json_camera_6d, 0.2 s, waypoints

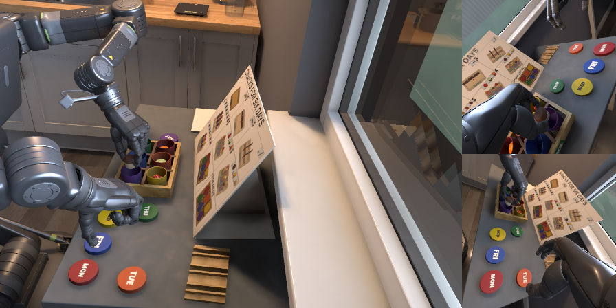R -217 133 659, -8 82 57, 60 -42 68, 62, tips 15 8 124, 24 85 126, 6 85 126, -10 40 66, -21 39 59. L -254 14 920, -6 83 56, -86 -33 39, 14, tips 15 -25 124, 15 -66 125, 7 -44 66, -10 -41 59, -22 -41 53. Base. Camera 641, 8 -82 -56
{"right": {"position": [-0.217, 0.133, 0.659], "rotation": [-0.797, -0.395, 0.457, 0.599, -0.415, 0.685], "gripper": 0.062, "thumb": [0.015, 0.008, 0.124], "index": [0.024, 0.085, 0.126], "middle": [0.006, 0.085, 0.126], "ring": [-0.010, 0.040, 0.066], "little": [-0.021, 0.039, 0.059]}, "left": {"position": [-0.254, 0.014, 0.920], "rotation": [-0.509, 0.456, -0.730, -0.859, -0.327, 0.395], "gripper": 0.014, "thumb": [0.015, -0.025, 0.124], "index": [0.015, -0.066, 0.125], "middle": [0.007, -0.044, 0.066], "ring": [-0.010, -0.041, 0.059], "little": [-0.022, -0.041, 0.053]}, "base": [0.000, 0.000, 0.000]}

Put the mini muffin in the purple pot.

{"right": {"position": [-0.217, 0.134, 0.659], "rotation": [-0.797, -0.395, 0.458, 0.599, -0.415, 0.685], "gripper": 0.062, "thumb": [0.015, 0.007, 0.124], "index": [0.024, 0.085, 0.126], "middle": [0.006, 0.085, 0.126], "ring": [-0.010, 0.040, 0.066], "little": [-0.022, 0.039, 0.059]}, "left": {"position": [-0.255, 0.020, 0.923], "rotation": [-0.510, 0.460, -0.727, -0.859, -0.322, 0.398], "gripper": 0.000, "thumb": [0.015, -0.032, 0.123], "index": [0.016, -0.061, 0.124], "middle": [0.007, -0.044, 0.066], "ring": [-0.010, -0.042, 0.059], "little": [-0.021, -0.040, 0.053]}, "base": [0.000, 0.000, 0.000]}
